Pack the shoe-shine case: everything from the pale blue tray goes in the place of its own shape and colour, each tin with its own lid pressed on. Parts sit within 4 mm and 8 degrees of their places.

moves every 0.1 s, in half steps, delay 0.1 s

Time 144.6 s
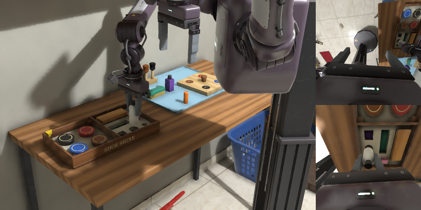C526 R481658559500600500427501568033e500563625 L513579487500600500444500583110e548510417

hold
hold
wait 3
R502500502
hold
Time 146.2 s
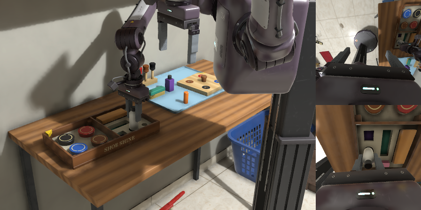C526 R481664559501600500427501568033e499566624 L513579487500600500444500583110e548510417

hold
R502500500
R500504502
R502510502
R502516500
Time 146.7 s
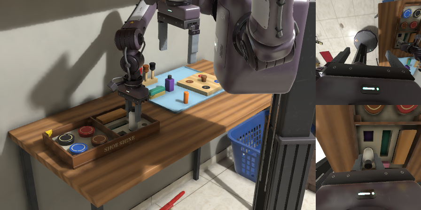C526 R480665559500600500427501568033e499566624 L513579487500600500444500583110e548510417

R502520500
R502518500
hold
hold
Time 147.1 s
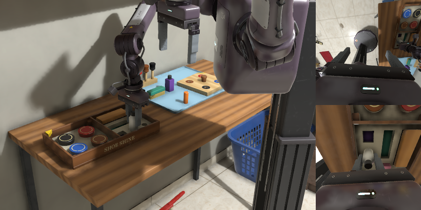C526 R480669559501600500427501568033e499568624 L513579487500600500444500583110e548510417

R502500500
hold
R502500500500500500510
R502500500500500500507
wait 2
R502496500
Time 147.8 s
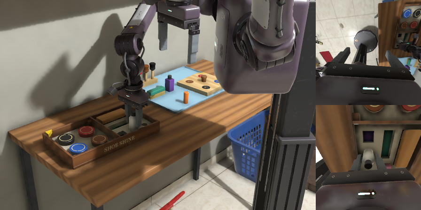C526 R481669559501600500427501568043e499568623 L513579487500600500444500583110e548510417

R502482500
R502464498
R502442498
R504428504e509460511
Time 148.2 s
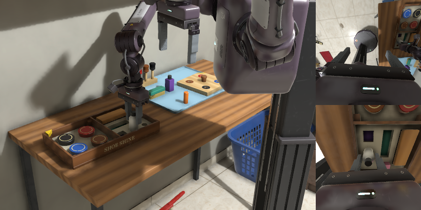C526 R481664559501600500427501568040e500565625 L513579487500600500444500583110e548510417

R510432525e521446520
R520446550e541454541
R529468572
R536492591500500500500
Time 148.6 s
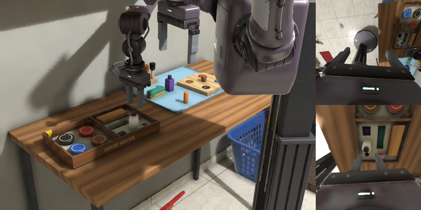C526 R483650567500600500427500568040e509557634 L513579487500600500444500583110e548510418

R537500599
R537500597
R537500595
R537502595
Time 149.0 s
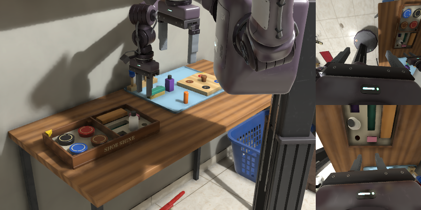C526 R491650589500600499427501568040e533561649 L513579487500600500444500583110e548510418

R535500595502502500500
R535500597
R535500597
R537500597e594514501
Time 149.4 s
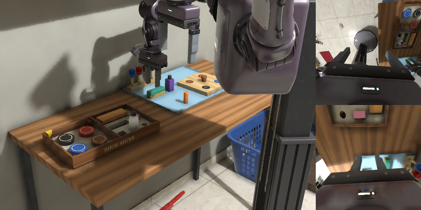C526 R499650611500600499428501569040e559568654 L513579487500600500444500583110e548510418

R537500595e585502494
R537500595e577486492
R535500595e563472489 Le496498500
R535500595502502500500e551460488
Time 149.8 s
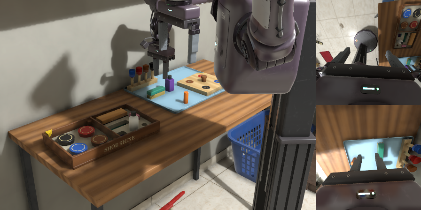C526 R506651632500600499428501569040e576565652 L513579487500600500444500583110e548510417

R535500595e539456489
R534504591e525456490
R525520570e510472495
R517534543
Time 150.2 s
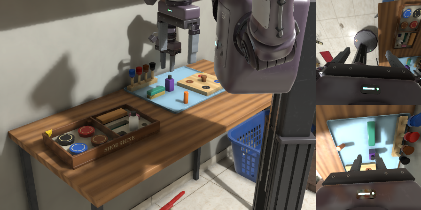C526 R514652653500600500428500570040e582557649 L513579487500600500444500583110e548510418

R509530519
R504518504
R502506498
hold
